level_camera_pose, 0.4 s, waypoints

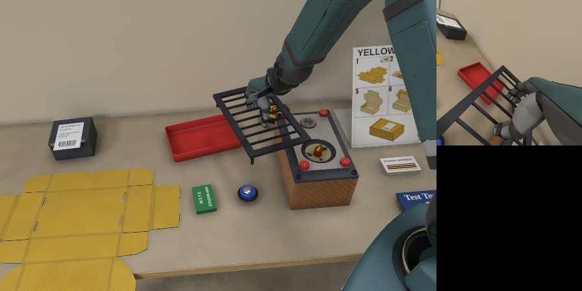R 84 628 768, -1 100 0, -35 0 94, 57, tips 15 11 124, 24 83 125, 6 83 125. Base. Camera 839, -2 69 72, 100 3 0
R521657442499600500465500594057t500500500i500500500m500500500 B500500500

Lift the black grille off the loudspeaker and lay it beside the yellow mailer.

R484657434499600500443499582042t504545487i498478497m499477494
